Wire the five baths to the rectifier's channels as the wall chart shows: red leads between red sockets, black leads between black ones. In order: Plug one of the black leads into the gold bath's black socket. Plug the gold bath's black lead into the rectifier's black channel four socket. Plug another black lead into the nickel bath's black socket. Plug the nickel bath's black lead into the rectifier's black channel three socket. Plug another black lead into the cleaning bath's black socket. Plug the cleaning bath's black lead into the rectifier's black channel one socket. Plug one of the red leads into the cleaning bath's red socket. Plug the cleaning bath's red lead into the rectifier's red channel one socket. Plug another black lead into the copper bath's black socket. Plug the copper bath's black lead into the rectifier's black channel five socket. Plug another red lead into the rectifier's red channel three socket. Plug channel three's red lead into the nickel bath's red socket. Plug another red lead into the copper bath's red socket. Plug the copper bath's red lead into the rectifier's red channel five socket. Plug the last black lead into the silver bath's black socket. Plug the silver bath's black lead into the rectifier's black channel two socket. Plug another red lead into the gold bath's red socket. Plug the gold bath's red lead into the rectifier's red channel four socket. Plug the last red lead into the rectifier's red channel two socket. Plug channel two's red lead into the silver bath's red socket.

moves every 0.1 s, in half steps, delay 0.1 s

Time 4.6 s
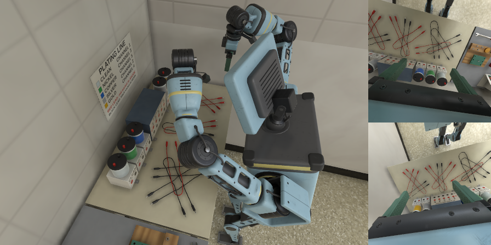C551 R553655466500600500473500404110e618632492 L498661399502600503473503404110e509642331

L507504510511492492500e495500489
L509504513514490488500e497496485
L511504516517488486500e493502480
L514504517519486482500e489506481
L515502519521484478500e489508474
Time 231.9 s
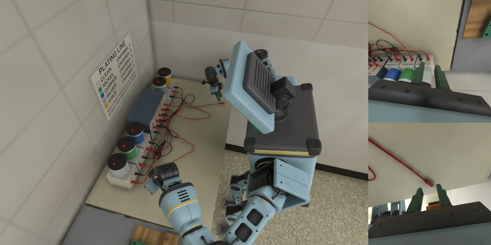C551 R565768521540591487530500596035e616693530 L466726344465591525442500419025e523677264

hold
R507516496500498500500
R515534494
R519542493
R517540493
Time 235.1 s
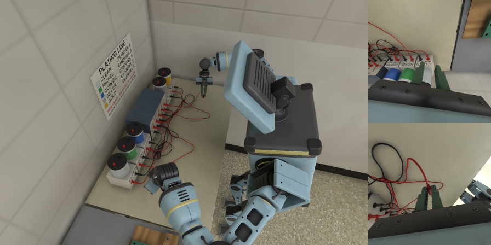C551 R531758516494591458599499485011e609692530 L466726344466591525442500419025e523677264

R451496495501558502500
R451498495500560500500
R450498493500560500500
R451500495500560500500
R453502495500560500500
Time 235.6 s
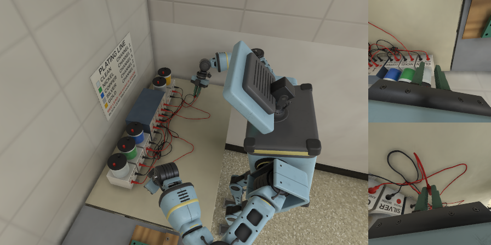C551 R516757515471591469573500431011e608692530 L466726344465591525442500419025e523677264

R453502495500560500500e483492499
R455504494500560500500
R455504494500560500500
R457508495500560500500
R457508495500560500500
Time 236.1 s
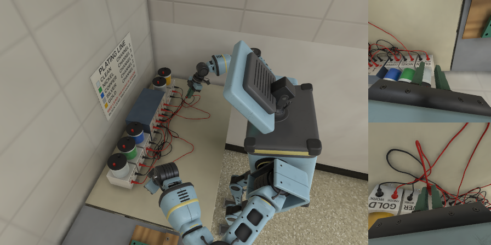C551 R505758513460591487531500405011e601691529 L466726344465591525442500419025e523677264

R457510495500560500500
R449518496500560500500
R443526495500556500500e428504481
R445542495500538500500e427510477
R451550497500518500500
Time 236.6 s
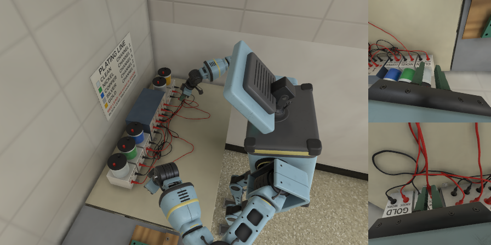C551 R490764512459591510477500403011e585693525 L466726344465591525442500419025e523677264

R473540499
R490516501
hold
hold
hold
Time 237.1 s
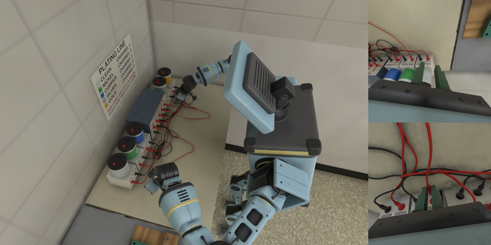C551 R486769512459591511475500403011e580695523 L466726344465590525442500419025e523677264

hold
R490496503501502502500
R479494506501502504500
R475496507
R477498506
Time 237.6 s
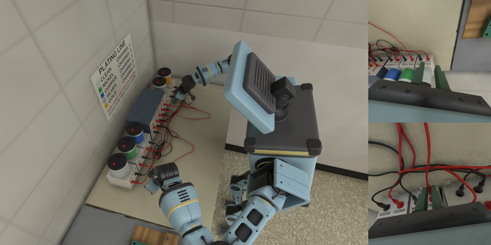C551 R483768513458590511474500403011e578695522 L466726344465591525442500419025e523677264

R481500505
R485500504
R488500503
R488500501
hold
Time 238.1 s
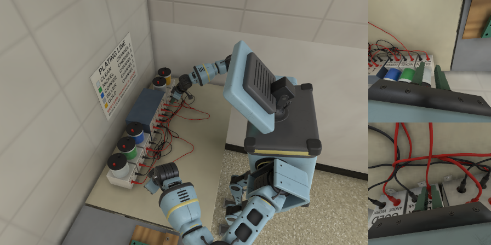C551 R479768514459590512474500404011e575696520 L466726344465590525442500419025e523677264

hold
hold
R483500505
R473502508
R472502506
R475502507
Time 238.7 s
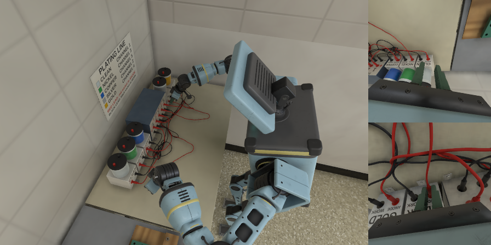C551 R477768515459590511474500403011e572697519 L466726344465590525442500419025e523677264

R479502506
R481502505
R490502503
R500502500
hold
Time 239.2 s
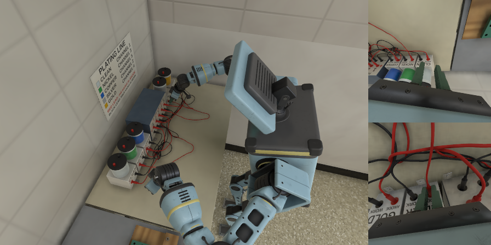C551 R477768515459591511474500403011e573697519 L466726344465590525442500419025e523677264

R499500498
hold
hold
R499500498500500500515
hold
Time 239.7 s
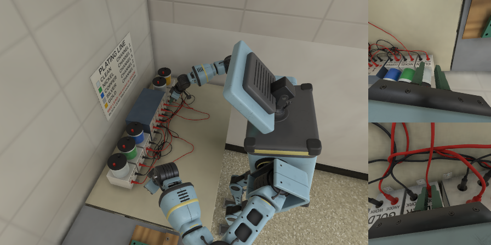C551 R477769515458590512474500404011e573697519 L466726344465591525442500419025e523677264

hold
hold
R502496501
R513474496e515480510
R528448488500498500500e532468518
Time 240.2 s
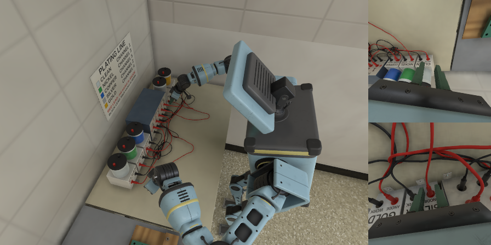C551 R478766514458590512474500403026e574695520 L466726344466591525442500419025e523677264

R545424475500494500500e548462524
R558408461500490500500
R563406451499482498500
R563408443499476498500
R563412437499472498500
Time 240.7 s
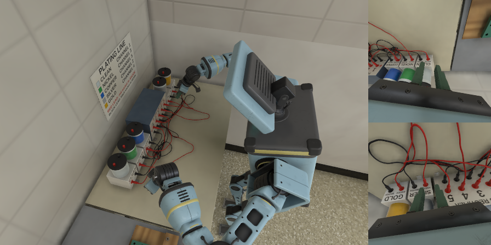C551 R494741501457590505489500401026e589686526 L466726344466591525442500419025e523677264

R563416435499470496500
R556430439499472496500e531474506
R544446448499478498500
R526468468499488498500
R511488487
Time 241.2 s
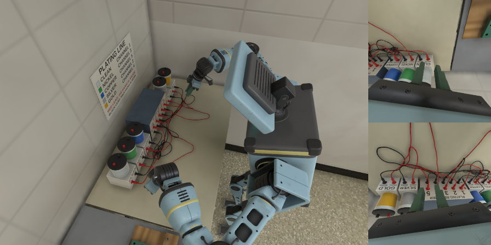C551 R506727489458591497507500400026e596681528 L466726344465591525442500419025e523677264

hold
R500500500500498500500
hold
hold
hold
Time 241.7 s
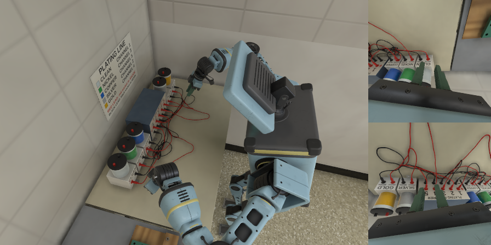C551 R506726489458591497508500400026e597681528 L466726344465591525442500419025e523677264

hold
hold
hold
hold
hold
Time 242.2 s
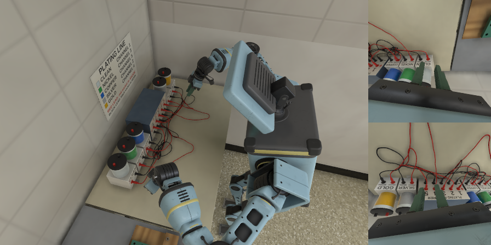C551 R506726489458591497508500400026e597681528 L466726344465591525442500419025e523677264

hold
hold
hold
hold
hold
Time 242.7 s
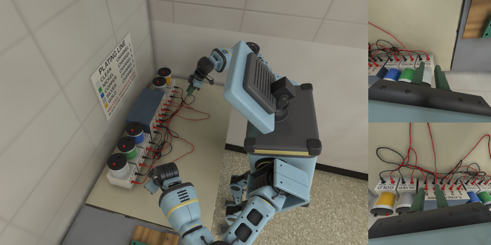C551 R506726489458591497508500400026e597681528 L466726344465591525442500419025e523677264

done
